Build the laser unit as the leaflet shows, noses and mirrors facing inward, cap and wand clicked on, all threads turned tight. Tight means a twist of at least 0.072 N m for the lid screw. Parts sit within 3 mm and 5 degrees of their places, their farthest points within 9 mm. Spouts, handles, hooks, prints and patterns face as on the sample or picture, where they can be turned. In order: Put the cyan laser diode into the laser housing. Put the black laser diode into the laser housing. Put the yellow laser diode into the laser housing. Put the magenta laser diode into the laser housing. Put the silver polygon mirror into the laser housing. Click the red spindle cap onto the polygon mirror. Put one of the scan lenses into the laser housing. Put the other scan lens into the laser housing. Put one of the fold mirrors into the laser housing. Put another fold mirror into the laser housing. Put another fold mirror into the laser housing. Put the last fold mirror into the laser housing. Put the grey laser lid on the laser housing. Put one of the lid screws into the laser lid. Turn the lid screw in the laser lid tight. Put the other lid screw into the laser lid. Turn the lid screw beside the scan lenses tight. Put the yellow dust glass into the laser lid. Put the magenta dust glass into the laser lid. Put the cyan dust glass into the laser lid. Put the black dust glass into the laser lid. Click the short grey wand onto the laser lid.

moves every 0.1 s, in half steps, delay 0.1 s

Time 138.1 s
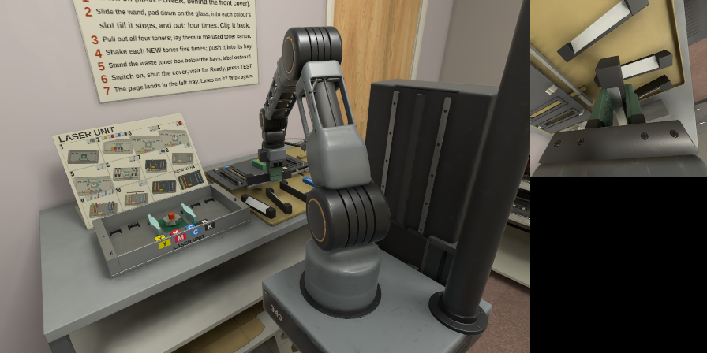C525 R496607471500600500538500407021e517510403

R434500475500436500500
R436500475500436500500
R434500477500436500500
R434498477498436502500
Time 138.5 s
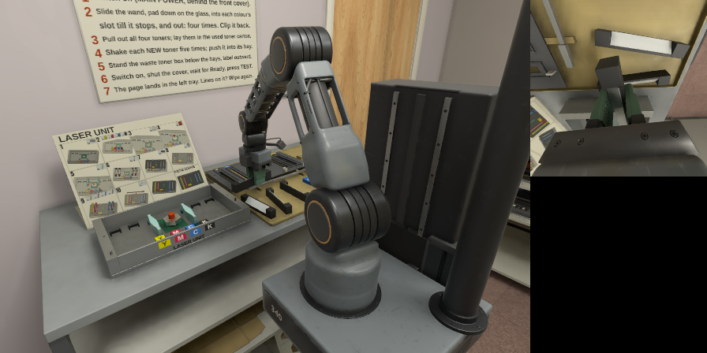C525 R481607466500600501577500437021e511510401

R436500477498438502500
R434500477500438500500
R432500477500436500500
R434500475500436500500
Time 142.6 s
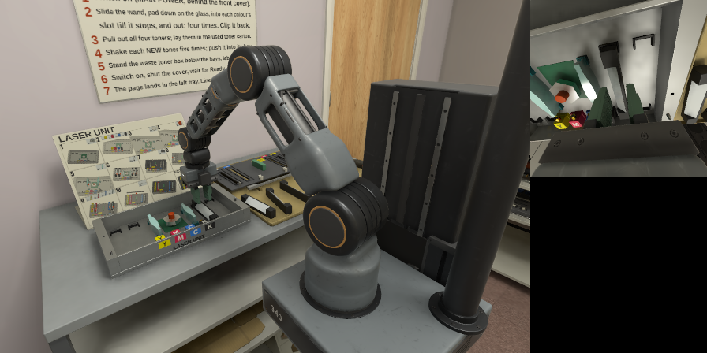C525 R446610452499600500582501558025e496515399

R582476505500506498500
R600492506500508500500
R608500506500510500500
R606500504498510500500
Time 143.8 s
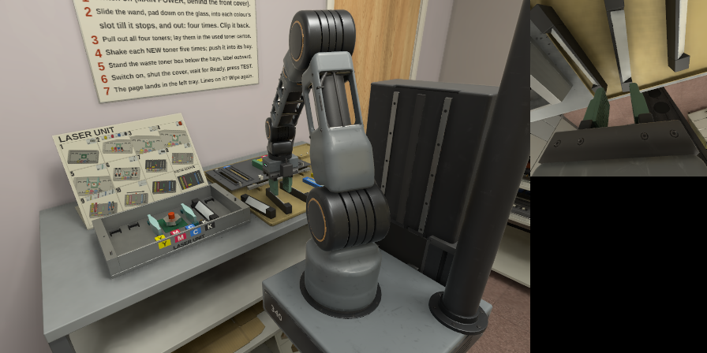C525 R506612455499600500591501542034e522505395

R508530500
R502514500502500498500
hold
hold
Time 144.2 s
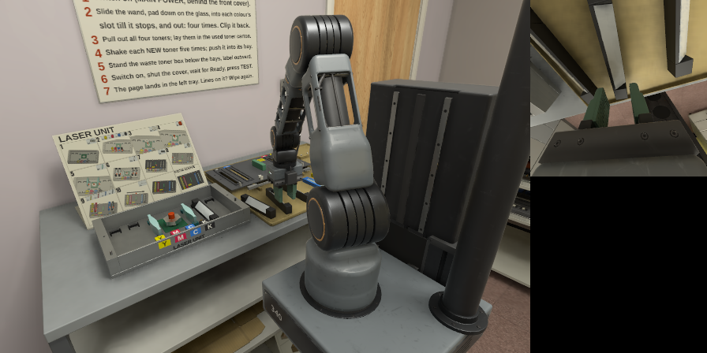C525 R508616455500600501591500542034e521506397

hold
R500510500
R500520500
R502530500
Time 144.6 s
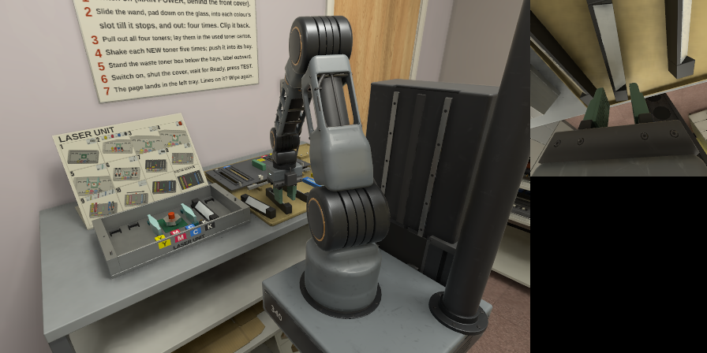C525 R508619455500600500591500542034e521507399

R502532502
R500522500
hold
hold
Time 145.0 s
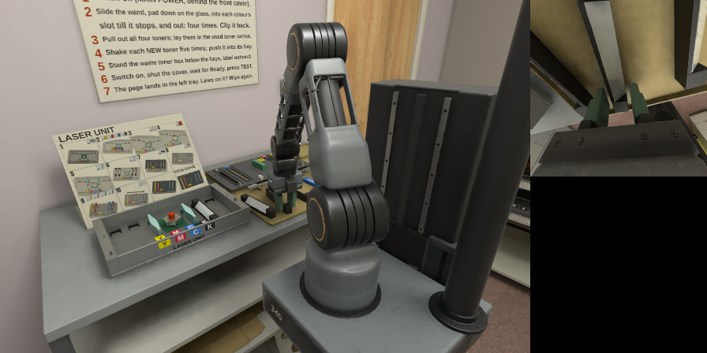C525 R508623455500600501591500542034e520509402

R500500500500500500492
hold
hold
hold
R500500500500500500492
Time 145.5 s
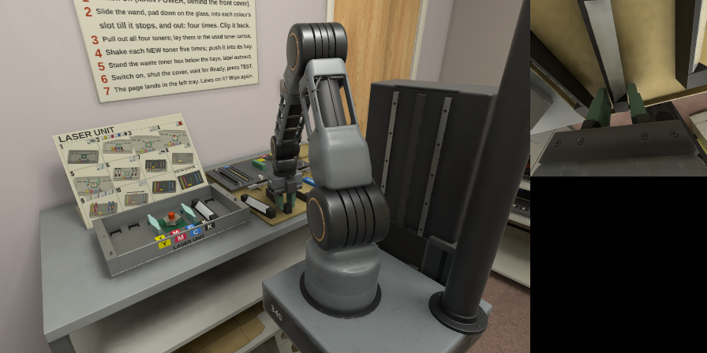C525 R508623455500600501591500542026e520509402

hold
R500500500500500500492
hold
hold
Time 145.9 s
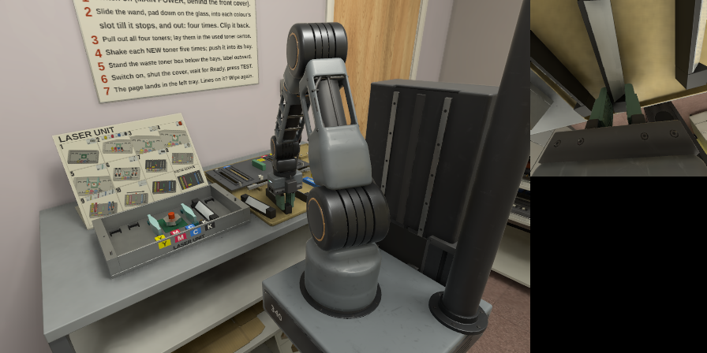C525 R508623455500600501591500542021e520509402

hold
R500490500
R500474500
R500448500
R496428498
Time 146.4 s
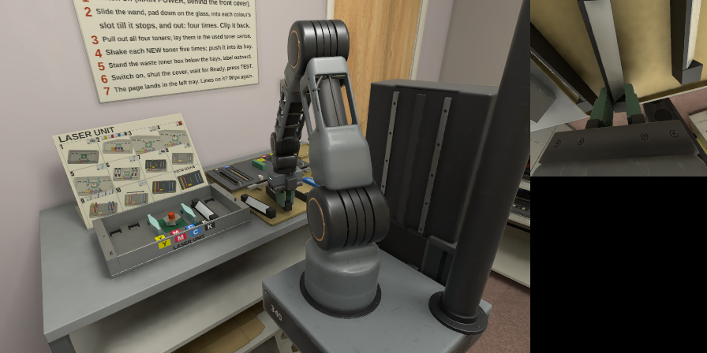C525 R508617455500600501591500542021e521506398

R482424490
R464434483500498500500
R438458469498496500500
R417482457498496502500
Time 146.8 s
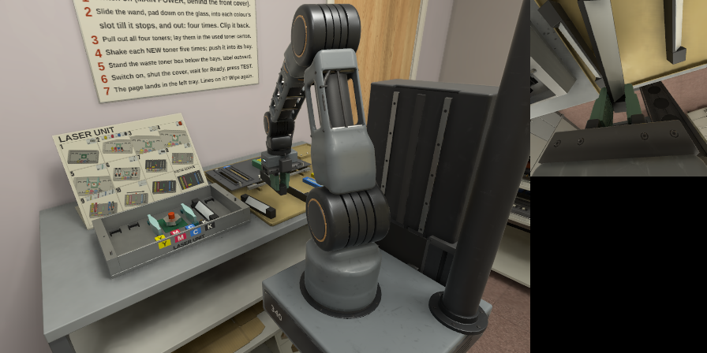C525 R500604451500600500590500543021e521502388

R405496451498494502500
R399500450498494502500
R399502450500494502500
R401502449500494504500
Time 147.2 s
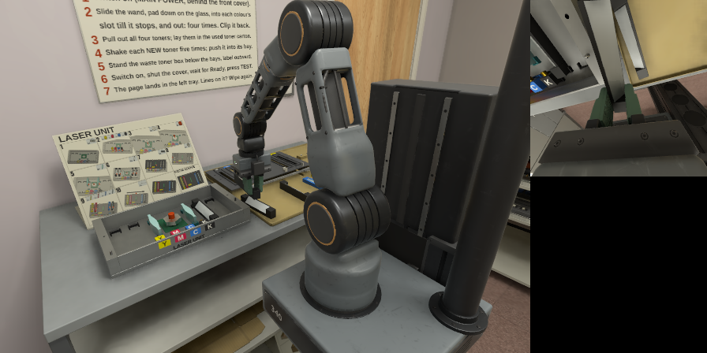C525 R479603440499600500588501547021e515502384

R399500448498496504500
R397500448498496502500
R397502450498494502500
R399500450498494504500
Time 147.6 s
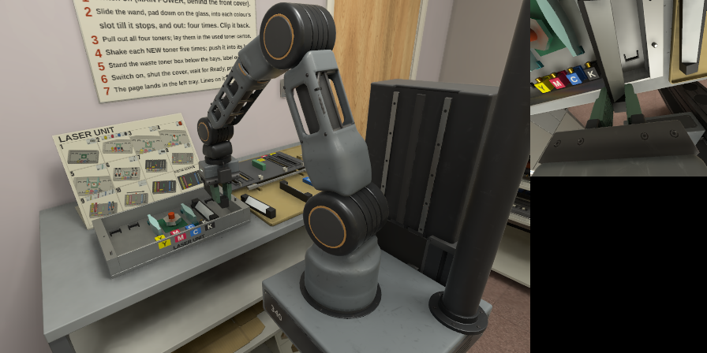C525 R457603429498600499586502550021e508503383

R399500450500494504500
R399502450500494502500
R397502450498494502500
R399500450498494504500
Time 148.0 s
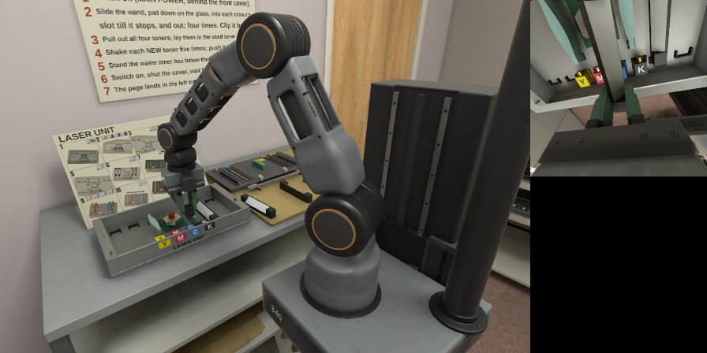C525 R435603418497600498584504554021e497507382

R399500450
R399502452500496502500
R401506451500494502500
R411512455498494504500
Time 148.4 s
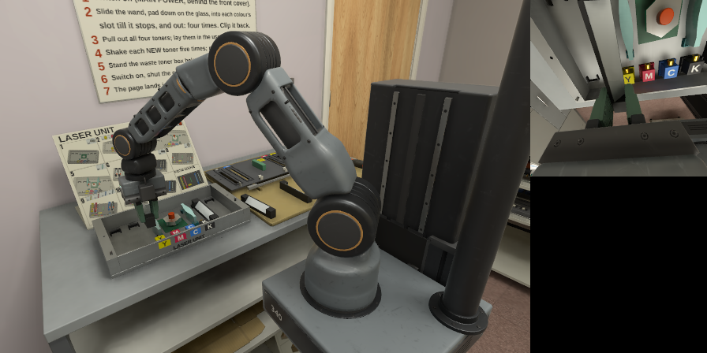C525 R414603407496600497582505557021e485514380

R431528465
R456548479500498502500
R480556492
R494552498
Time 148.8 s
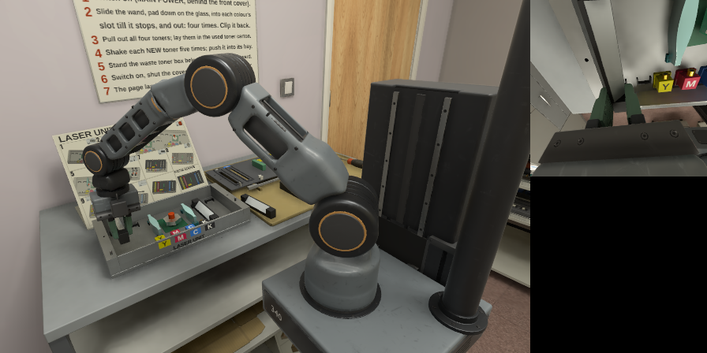C525 R403612401495600497581506559021e476521380

R500534500
R500514500
hold
hold
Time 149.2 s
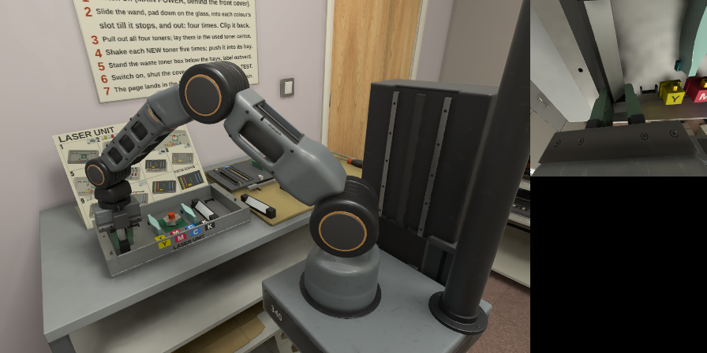C525 R403616401495600497581506559021e475523380

hold
R500504500
R500510500
R500518500
R500520500
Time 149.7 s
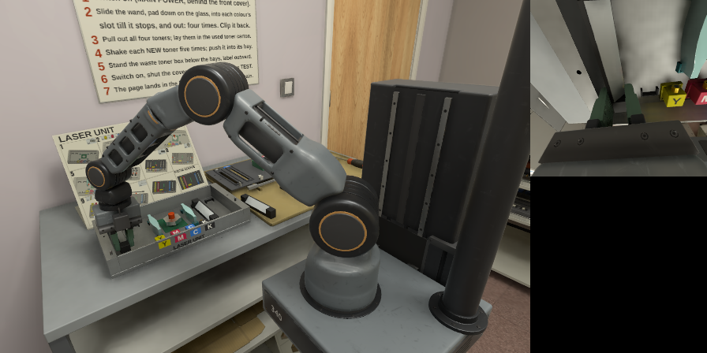C525 R403618401495600497581506559021e474524381

R500516500
R500510500
hold
hold
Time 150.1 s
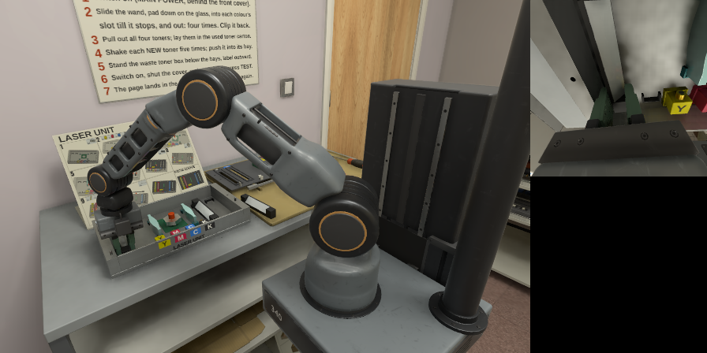C525 R403621401495600497581506559021e473525381

hold
R500502500500500500510
R500502500500500500503
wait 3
R500500500
hold
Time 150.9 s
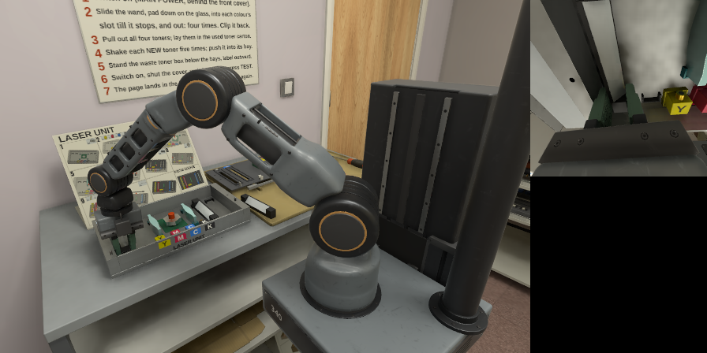C525 R403621401495600497581506559024e473525381

hold
R500484500
R500468500500500500505
R506448506
R518438514
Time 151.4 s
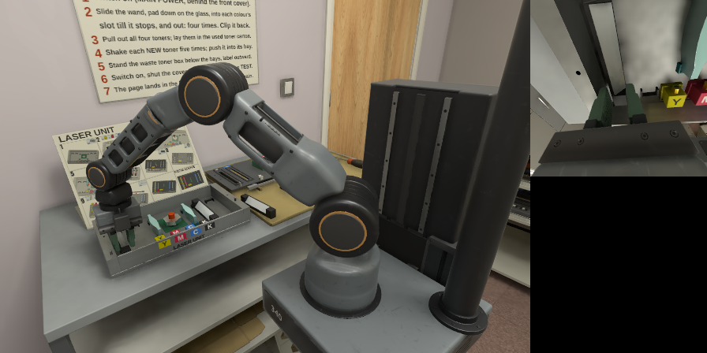C525 R404615402495600497581506559028e475522380

R540448529
R561468545
R575488557500500498500
R583498563
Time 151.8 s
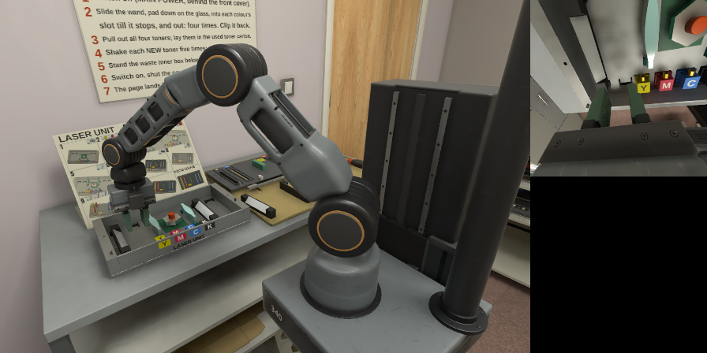C525 R415607411495600497581506559029e485515383

R587500565502500498500
R587500565
R587500565
R585500565500500498500
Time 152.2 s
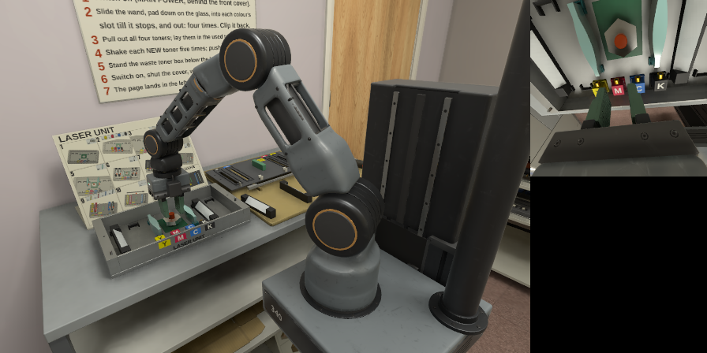C525 R434607425495600497581505559029e495510387

R587500565
R587500563502500498500
R587500565
R585500565502502496500
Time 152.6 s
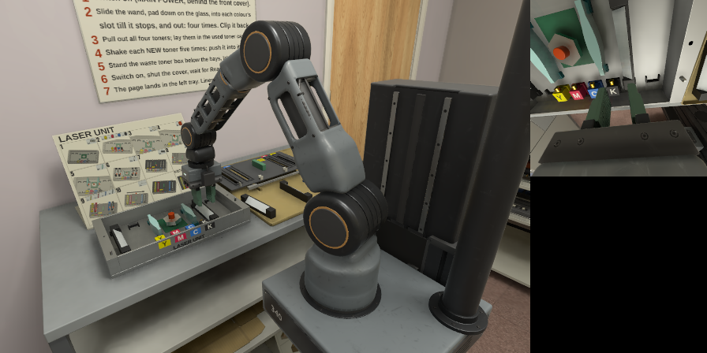C525 R454607439496600498581504559029e503508391

R585500565
R587500565
R587500565
R585500565502500498500
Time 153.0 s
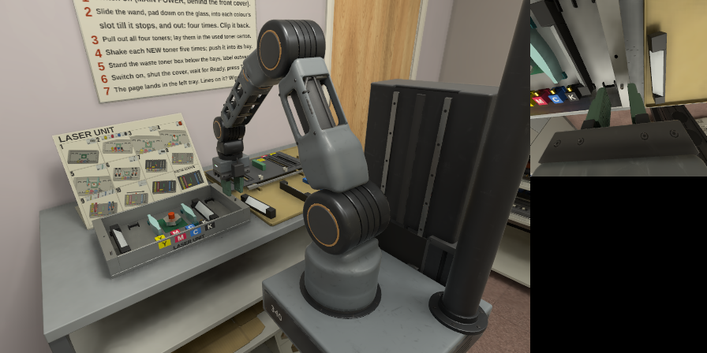C525 R473607454497600498581503558029e510508396

R585502565
R587502567
R585500567
R585500565502500498500
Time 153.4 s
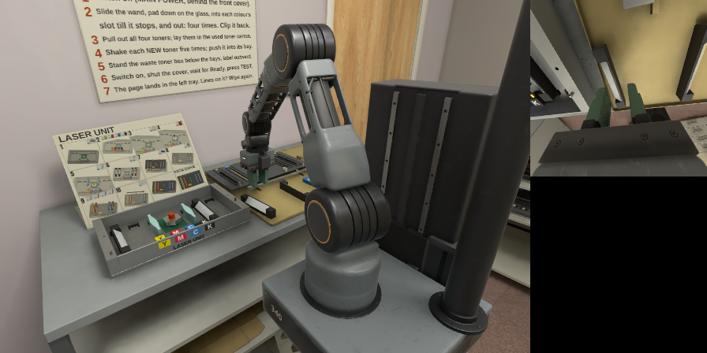C525 R491607468498600499581502558029e516510402

R585500563
R585502563
R577514557502500498500
R563526547
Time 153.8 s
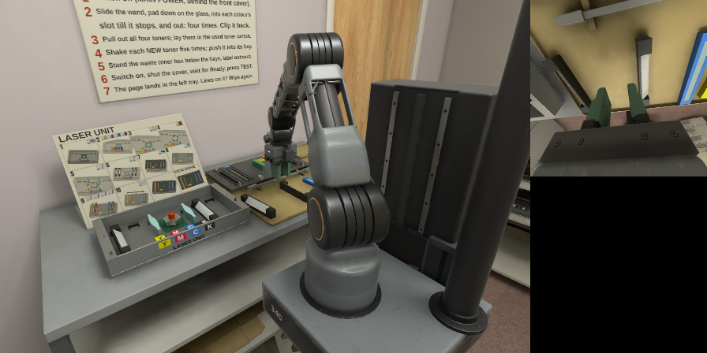C525 R509608481498600500581501558029e522514410

R538538531
R518542516500502498500
R506530504
R500514502
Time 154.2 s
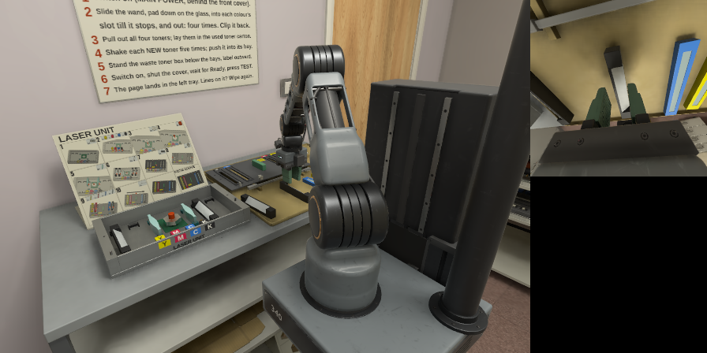C525 R515616486499600500582501558029e524519416

hold
hold
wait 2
R500508500
R500518500
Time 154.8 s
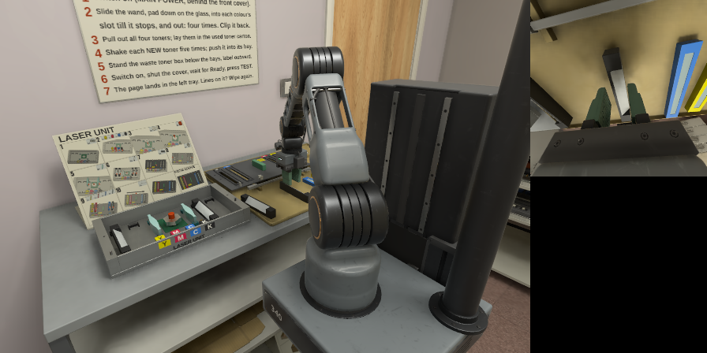C525 R515617486500600500582500558029e524519417

R500534500
R500544500
R500540498
R500526500
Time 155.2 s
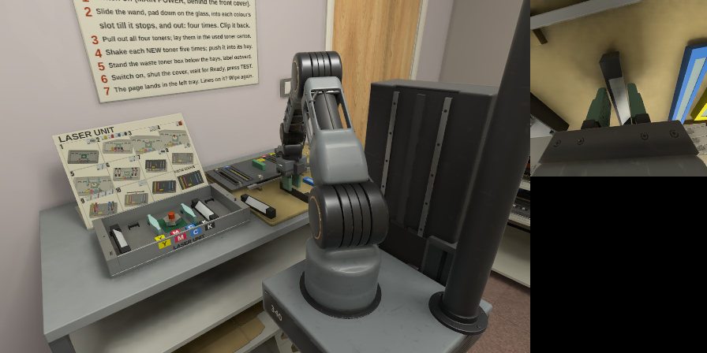C525 R515624486500600500582500558029e523523420

R500512500
hold
hold
R500500500500498500492
hold
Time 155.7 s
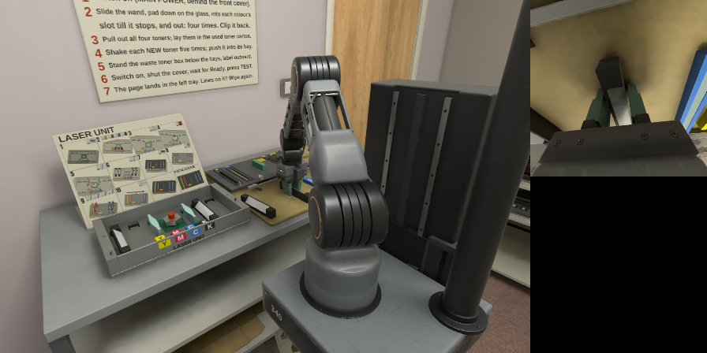C525 R515627486500600500582500558029e523524421

hold
hold
R500498498500500500492
hold
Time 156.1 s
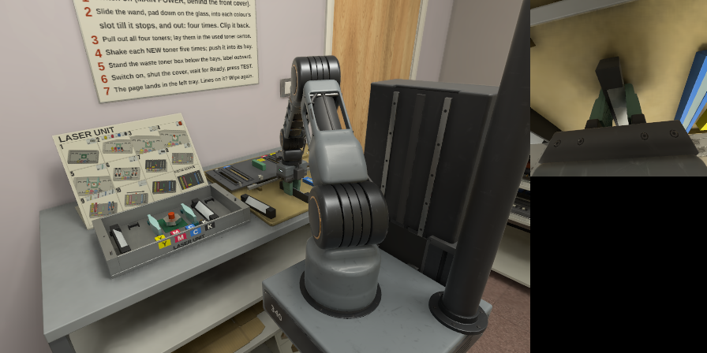C525 R515627486500600500581500558022e523524421

R500500500
hold
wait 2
R500490500
R500474500
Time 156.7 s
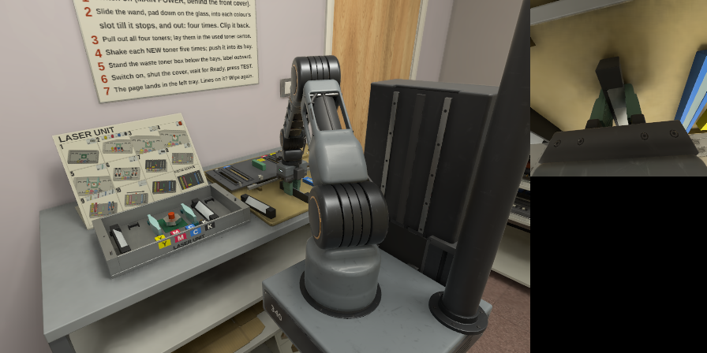C525 R515627486500600500581500558021e523523420

R500448500
R496426498
R482424490
R464432481
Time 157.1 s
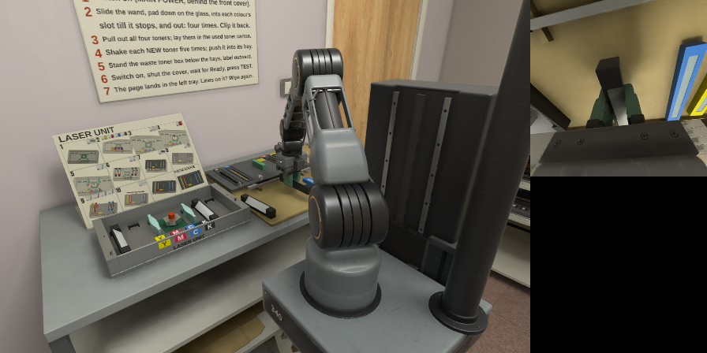C525 R514614486499600500581500558021e523517414

R439460467
R419482455
R409494449
R403498445
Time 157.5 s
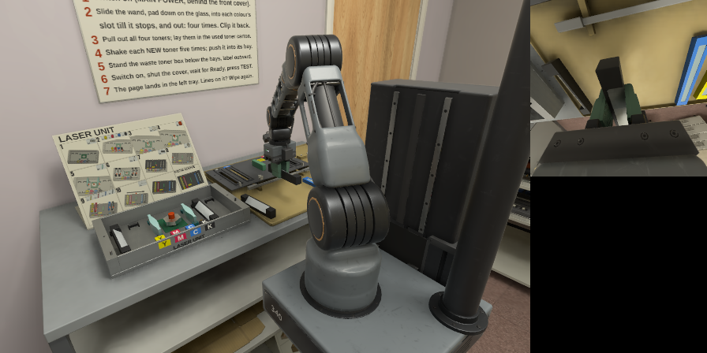C525 R500607478500600500581500558021e517512407

R403500443
R403500445
R403500445
R403500447
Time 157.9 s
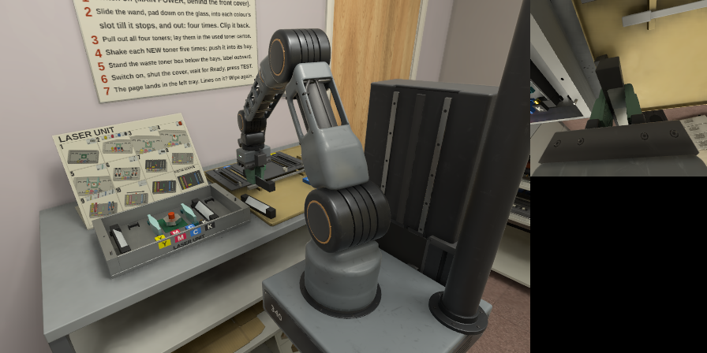C525 R479607465500600500581500558021e509511401

R403500447
R401500445
R401500445
R405500447
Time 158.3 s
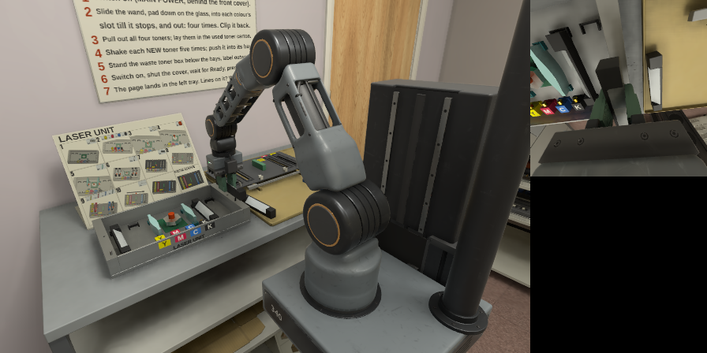C525 R458607453500600500581500558021e501512397

R403500445
R403500445
R403500445
R403500445
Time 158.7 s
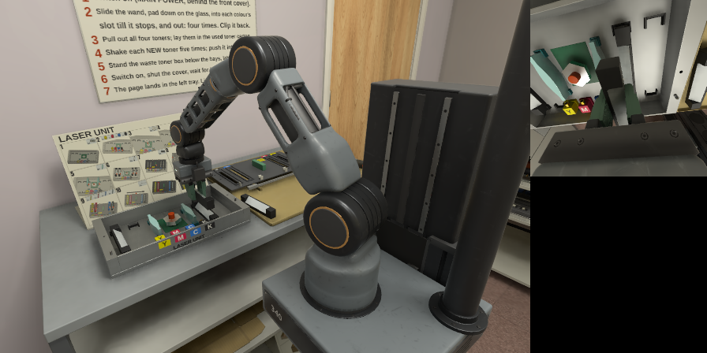C525 R436607441500600500581500558021e491515394

R403500447
R403500447
R407504449
R415510451
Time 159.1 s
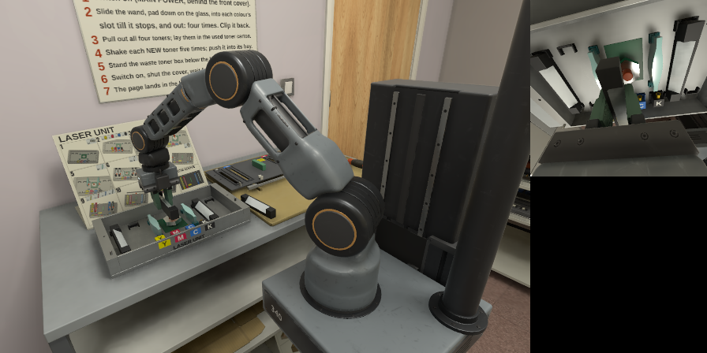C525 R415607430500600500581500558021e480522390

R437528465
R460546479
R482554490
R494550496
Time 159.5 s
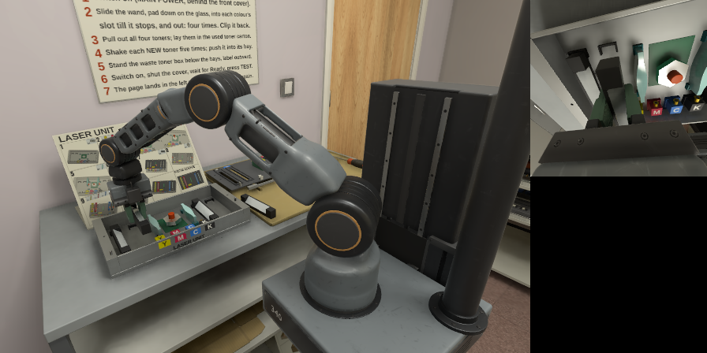C525 R403614423500600500581500558021e472530390

R500532500
R500514502
hold
hold
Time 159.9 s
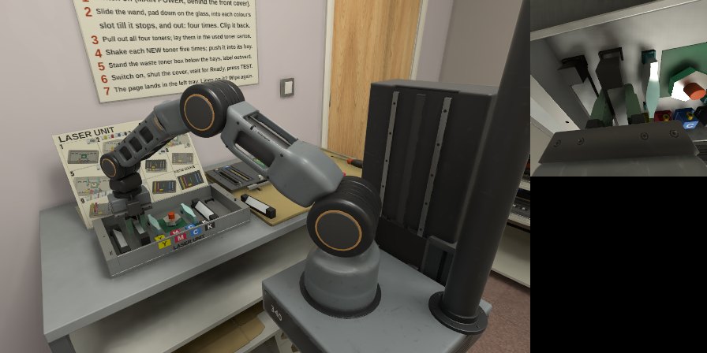C525 R403620423499600500581501558021e471532390

R500500500500498500500
hold
hold
R502504500
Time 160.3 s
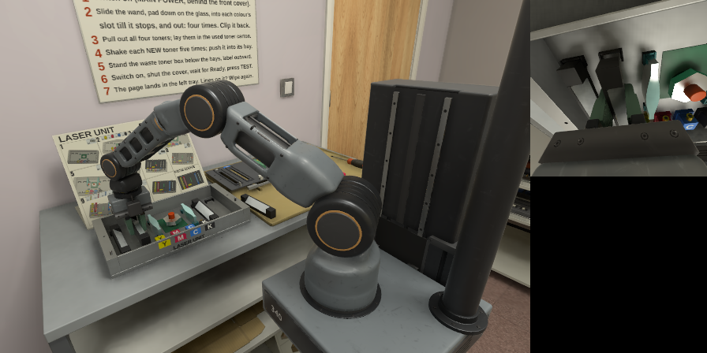C525 R403620423499600500581501559021e471532390

R502510500
R500516500
R500518500
R500514498
